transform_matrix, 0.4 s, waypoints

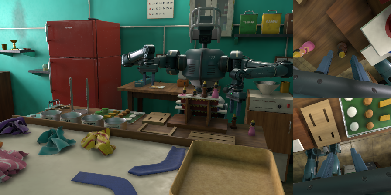R 344 -293 211, 0 0 -100, -1 -100 0, 42. L 409 231 93, 0 0 -100, -79 -61 0, 44. Base. Camera 1822 228 475, -92 -33 -22, -34 94 1
right matrix: 1.000 -0.005 0.003 0.344 -0.005 -1.000 0.003 -0.293 0.003 -0.003 -1.000 0.211; gripper: 0.042
left matrix: 0.612 -0.791 0.002 0.409 -0.791 -0.612 0.000 0.231 0.001 -0.002 -1.000 0.093; gripper: 0.044
base: 0.000 0.000 0.000

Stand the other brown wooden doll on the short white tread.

right matrix: 1.000 -0.006 0.002 0.344 -0.006 -1.000 0.003 -0.292 0.002 -0.003 -1.000 0.212
left matrix: 0.612 -0.791 0.003 0.409 -0.791 -0.612 -0.001 0.230 0.002 -0.002 -1.000 0.022
